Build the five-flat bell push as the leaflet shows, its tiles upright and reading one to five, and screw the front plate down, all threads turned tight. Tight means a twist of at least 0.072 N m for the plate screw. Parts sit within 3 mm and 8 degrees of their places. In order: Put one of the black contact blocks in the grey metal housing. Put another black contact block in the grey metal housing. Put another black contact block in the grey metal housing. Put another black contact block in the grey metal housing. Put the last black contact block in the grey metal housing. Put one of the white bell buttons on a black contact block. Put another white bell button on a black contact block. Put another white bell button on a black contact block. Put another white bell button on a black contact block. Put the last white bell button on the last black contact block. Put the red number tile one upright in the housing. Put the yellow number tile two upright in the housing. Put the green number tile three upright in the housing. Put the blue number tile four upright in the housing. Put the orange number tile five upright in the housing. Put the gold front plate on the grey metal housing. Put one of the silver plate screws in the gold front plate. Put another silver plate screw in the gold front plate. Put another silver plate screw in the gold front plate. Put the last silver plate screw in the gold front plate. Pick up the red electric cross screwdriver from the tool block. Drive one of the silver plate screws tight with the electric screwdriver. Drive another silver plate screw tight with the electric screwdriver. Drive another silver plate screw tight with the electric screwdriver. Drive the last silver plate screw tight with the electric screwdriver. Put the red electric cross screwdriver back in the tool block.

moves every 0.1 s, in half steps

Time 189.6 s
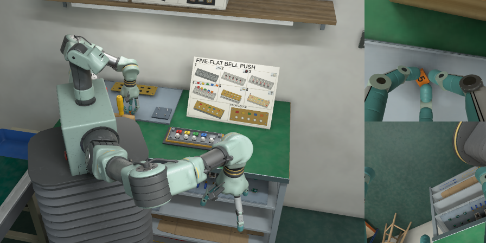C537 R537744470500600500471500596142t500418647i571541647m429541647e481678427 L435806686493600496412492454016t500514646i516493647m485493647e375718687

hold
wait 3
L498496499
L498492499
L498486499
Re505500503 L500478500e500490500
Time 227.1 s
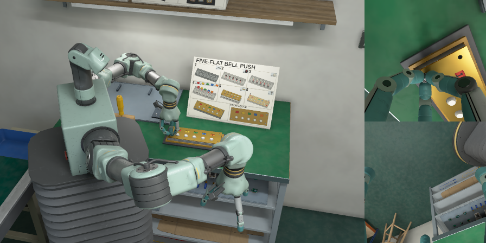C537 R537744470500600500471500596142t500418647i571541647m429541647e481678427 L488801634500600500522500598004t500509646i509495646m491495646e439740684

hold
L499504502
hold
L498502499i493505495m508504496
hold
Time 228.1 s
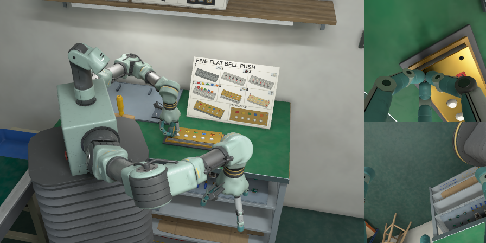C537 R537744470500600500471500596142t500418647i571541647m429541647e481678427 L488802634500600500522500598004t500509646i509496646m491494646e439740684

L497498500t500498499i498501499m502501499
Lt500501500i501500500m499500500
Lt500502500i502499500m498499500
Lt500503500i503499500m497498500
Lt500503500i502499500
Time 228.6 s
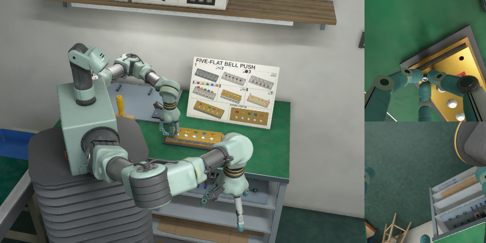C537 R537744470500600500471500596142t500418647i571541647m429541647e481678427 L488802634500600500522500598010t500512646i512494646m488493647e439740684

Lt500503500
Li501499500
hold
L497496500t500501500i501499500
L497492500
L497484500i500499501
L498474503t500502500i501498501m498499500
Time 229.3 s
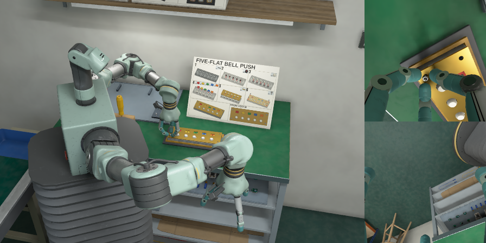C537 R537744470500600500471500596142t500418647i571541647m429541647e481678427 L488801634500600500522500598014t500515646i514493646m487492647e439740684

L493462517
L483454537i501499500
L469460571
L456474601
L447488624
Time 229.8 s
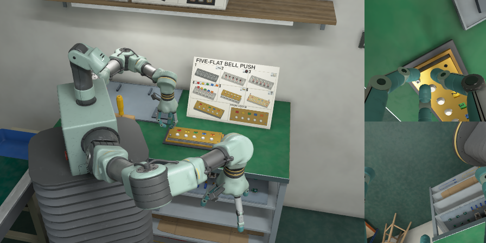C537 R537745470500600500471500596142t500418647i571541647m429541647e481678427 L484794643500600500522500598018t500517646i514491647m485491647e430734688

L443494633
L442498638
L443500636
L446510626
L452522610
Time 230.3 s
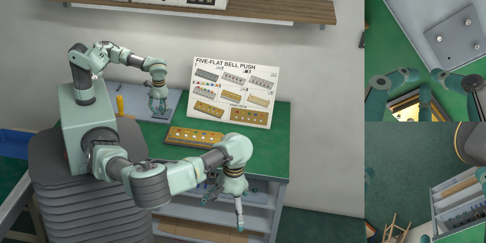C537 R537744470500600500471500596142t500418647i571541647m429541647e481678427 L473794670500600499522501598018t500517646i515491647m485491647e407728692

L466536579
L481544545
L492536519501500498500
hold
hold
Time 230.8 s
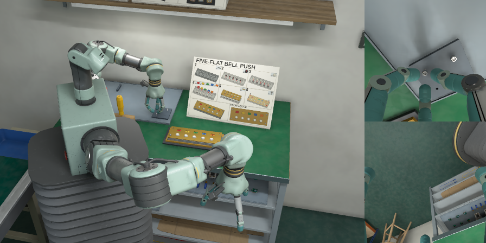C537 R537744470500600500471500596142t500418647i571541647m429541647e481678427 L469802680500600500522500598018t500517646i515491647m485491647e401727692

hold
hold
L497508498
L498518496
L498522496
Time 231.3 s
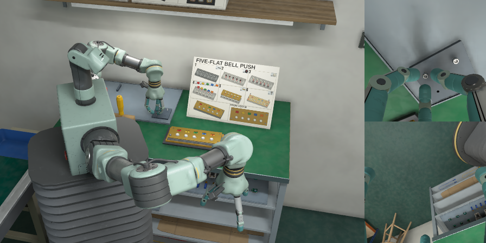C537 R537744470500600500471500596142t500418647i571541647m429541647e481678427 L469804680500600500522500598018t500517646i515491647m485491647e401728692

L498518499t500496500i496502500m504503500
L498512499t500495500i495503500
Lm505503500
L498502499t500495500i495503500m505503500
Lt500495500i495503500m505503500
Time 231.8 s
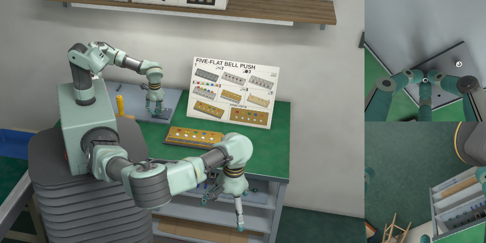C537 R537744470500600500471500596142t500418647i571541647m429541647e481678427 L469806680500600500522500598006t500511647i510494647m490495647e401729692

Lt500499500i499501500m501501500
Lt500497498i495503497m505503497
Lt500494496i491505494m509505494
hold
Li492504495
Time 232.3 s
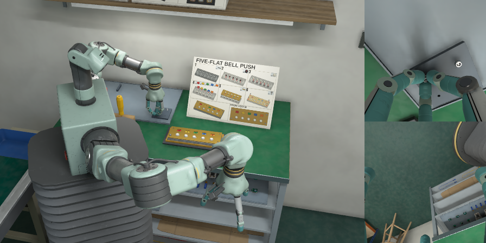C537 R537744470500600500471500596142t500418647i571541647m429541647e481678427 L469806680500600500522500598004t500511646i508495646m491495646e401729692

Li493504496
L498498499
L498494499
L498486499
L498476499
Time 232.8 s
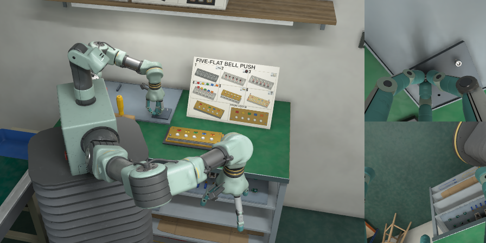C537 R537744470500600500471500596142t500418647i571541647m429541647e481678427 L469805680500600500522500598004t500511646i508495646m492495646e401729692

L502456497
L511438488
L540436467
L570448442e583508500
L596468423e616516496
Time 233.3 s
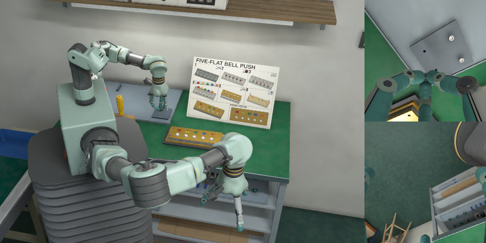C537 R537744470500600500471500596142t500418647i571541647m429541647e481678427 L476795674501600500522500598004t500511646i508495646m492495646e406728692

L604482414
L608492412
L608494410
L608496410
L609496408
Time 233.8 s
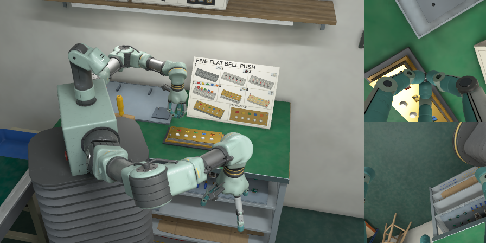C537 R537744470500600500471500596142t500418647i571541647m429541647e481678427 L498794657500600500522500598004t500511646i508495646m492495646e432732688

L611498409
L611498409
L609498411
L608498410
L607498411
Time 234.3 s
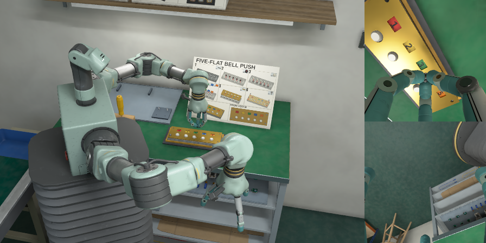C537 R537744470500600500471500596142t500418647i571541647m429541647e481678427 L521794638500600500522500598004t500511646i508495646m492495646e458734676

L607498411
L599500418
L588504427
L567512447
L544520465
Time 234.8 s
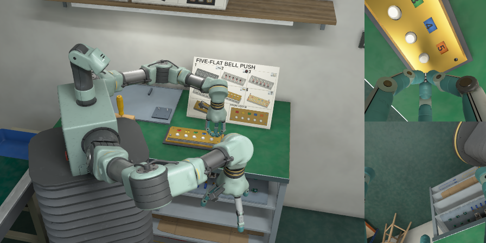C537 R537745469500600500471500596142t500418647i571541647m429541647e481678427 L540795623500600500522500598004t500511646i508495646m492495646e477735658

L523518482
hold
L500502500500498500500
hold
L497498500t500494497m507505496
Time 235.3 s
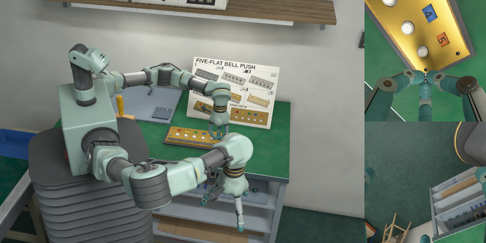C537 R537744470500600500471500596142t500418647i571541647m429541647e481678427 L542798622500600500521500598004t500511646i508495646m492495646e479736655

hold
L497500500
L496504502
L496508502
L496510502
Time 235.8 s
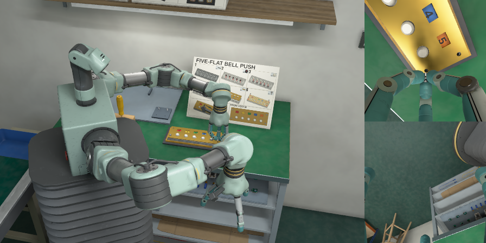C537 R537745470500600500471500596142t500418647i571541647m429541647e481678427 L542799622500600500521500598004t500511646i508495646m491496646e479737654

L497508500
L497506500
L497504500
hold
L497502500
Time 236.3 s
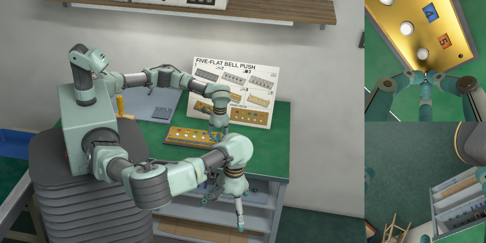C537 R537745470500600500471500596142t500418647i571541647m429541647e481678427 L542800622500600500521500598004t500511646i508495646m491496646e479738654

L497502500
L497502498
L496502499
L496504499i494505496m508504496
L497504500
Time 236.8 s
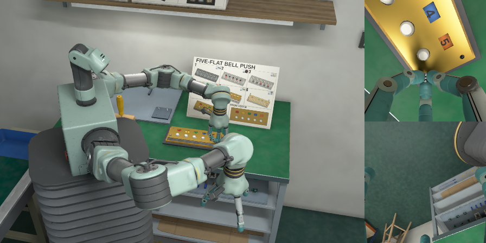C537 R537745470500600500471500596142t500418647i571541647m429541647e481678427 L542801621500600500521500598004t500511646i509496646m491496647e479738654

hold
L497502500
hold
hold
hold
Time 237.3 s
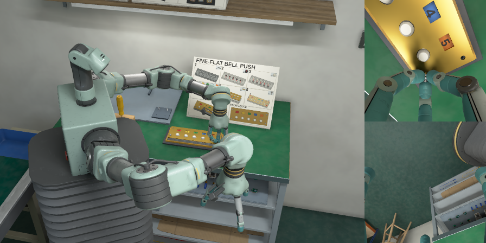C537 R537745470500600500471500596142t500418647i571541647m429541647e481678427 L542802621500600500521500598004t500511646i509496646m492495646e479739654

hold
hold
hold
L496498502
hold
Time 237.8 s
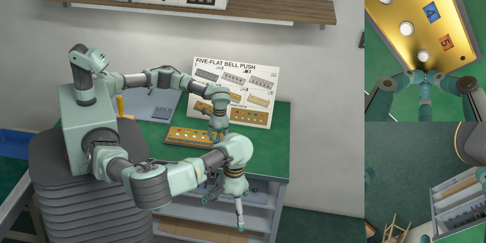C537 R537745470500600500471500596142t500418647i571541647m429541647e481678427 L542802621500600500521500598004t500511646i509496646m492495646e479739654

Li492503496m507505496
hold
hold
Lt500496498i495503498m505503498
Lt500499499i499501499m501500499
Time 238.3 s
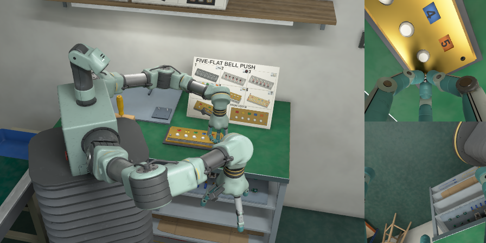C537 R537745470500600500471500596142t500418647i571541647m429541647e481678427 L542802621500600500521500598005t500511646i509495647m491495647e479739654

Lt500501500i501500500m499499500
Lt500503500i502499500m498499500
Lt500504500i503499500m497498500
Lt500503500
Lt500501500i503499500m498498500
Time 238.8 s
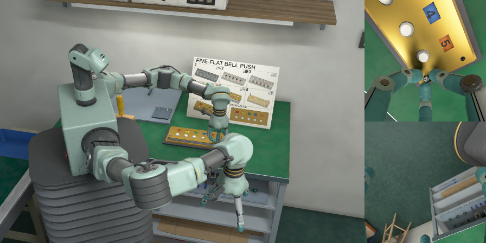C537 R537745470500600500471500596142t500418647i571541647m429541647e481678427 L542802621500600500521500598013t500515646i512494647m488493647e479739654

Li502499500
Li501499500
L497494500
L497488500
L496480502
L494472505t500502500i502499500m498499500
L483460517
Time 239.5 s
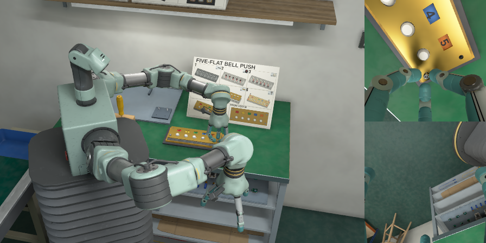C537 R537745470500600500471500596142t500418647i571541647m429541647e481678427 L541800622500600500521500598015t500515646i513493647m487492647e479738655

L469456534
L446464562
L427476583
L414488598
L409494605
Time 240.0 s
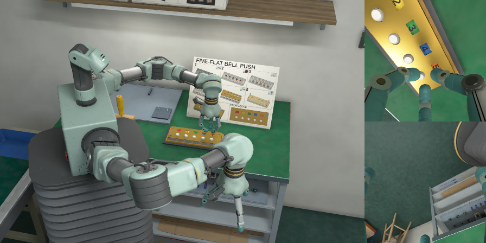C537 R537744470500600500471500596142t500418647i571541647m429541647e481678427 L531794634500600500521500598018t500517646i515492647m485491647e469734667

L406498605
L407498604
L407498604
L409498605
L408498606
